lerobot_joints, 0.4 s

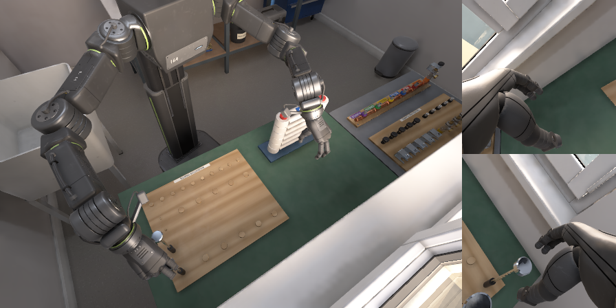R joints 73 63 -66 61 85 -58 -11, 619 -495 1051, 0 0 -100, 99 11 0, 61, tips 12 2 104, 20 76 106, 6 76 105, -8 34 56, -18 33 50. L joints 76 13 -68 65 45 -73 43, 684 37 1054, 0 0 -100, -99 10 0, 62, tips 13 -2 104, 20 -76 106, 5 -76 106, -8 -34 55, -18 -32 50. Torso joints 789. Base. Camera 782 -441 1642, -37 40 -84, 71 71 2
{"right_j1.pos": 73.3, "right_j2.pos": 62.5, "right_j3.pos": -65.5, "right_j4.pos": 61.2, "right_j5.pos": 85.4, "right_j6.pos": -58.2, "right_j7.pos": -11.4, "right_grip.pos": 76, "right_thumb_x.pos": 12.2, "right_thumb_y.pos": 2.4, "right_thumb_z.pos": 104.1, "right_index_x.pos": 20.0, "right_index_y.pos": 76.0, "right_index_z.pos": 105.5, "right_middle_x.pos": 5.7, "right_middle_y.pos": 76.0, "right_middle_z.pos": 105.0, "right_ring_x.pos": -8.4, "right_ring_y.pos": 33.7, "right_ring_z.pos": 55.5, "right_little_x.pos": -18.4, "right_little_y.pos": 32.8, "right_little_z.pos": 50.2, "left_j1.pos": 76.3, "left_j2.pos": 13.3, "left_j3.pos": -67.8, "left_j4.pos": 65.0, "left_j5.pos": 45.1, "left_j6.pos": -72.6, "left_j7.pos": 42.7, "left_grip.pos": 77, "left_thumb_x.pos": 12.7, "left_thumb_y.pos": -1.7, "left_thumb_z.pos": 104.5, "left_index_x.pos": 20.1, "left_index_y.pos": -76.3, "left_index_z.pos": 105.7, "left_middle_x.pos": 5.1, "left_middle_y.pos": -76.3, "left_middle_z.pos": 105.6, "left_ring_x.pos": -8.4, "left_ring_y.pos": -33.7, "left_ring_z.pos": 55.2, "left_little_x.pos": -18.1, "left_little_y.pos": -32.5, "left_little_z.pos": 50.4, "t1.pos": 788.6, "forward.pos": 0.0, "left.pos": 0.0, "turn_left.pos": 0.0}

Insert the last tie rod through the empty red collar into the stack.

{"right_j1.pos": 71.0, "right_j2.pos": 59.5, "right_j3.pos": -65.1, "right_j4.pos": 56.5, "right_j5.pos": 86.4, "right_j6.pos": -55.1, "right_j7.pos": -14.1, "right_grip.pos": 55, "right_thumb_x.pos": 12.2, "right_thumb_y.pos": 12.2, "right_thumb_z.pos": 104.1, "right_index_x.pos": 20.0, "right_index_y.pos": 68.7, "right_index_z.pos": 105.5, "right_middle_x.pos": 5.7, "right_middle_y.pos": 67.2, "right_middle_z.pos": 105.0, "right_ring_x.pos": -8.4, "right_ring_y.pos": 33.6, "right_ring_z.pos": 55.5, "right_little_x.pos": -18.2, "right_little_y.pos": 32.7, "right_little_z.pos": 50.2, "left_j1.pos": 76.3, "left_j2.pos": 13.3, "left_j3.pos": -67.8, "left_j4.pos": 64.8, "left_j5.pos": 45.2, "left_j6.pos": -72.5, "left_j7.pos": 42.7, "left_grip.pos": 77, "left_thumb_x.pos": 12.4, "left_thumb_y.pos": -1.1, "left_thumb_z.pos": 104.5, "left_index_x.pos": 20.0, "left_index_y.pos": -76.5, "left_index_z.pos": 105.7, "left_middle_x.pos": 5.1, "left_middle_y.pos": -76.5, "left_middle_z.pos": 105.7, "left_ring_x.pos": -8.5, "left_ring_y.pos": -33.8, "left_ring_z.pos": 55.1, "left_little_x.pos": -18.0, "left_little_y.pos": -32.5, "left_little_z.pos": 50.5, "t1.pos": 788.6, "forward.pos": 0.0, "left.pos": -0.2, "turn_left.pos": 0.0}
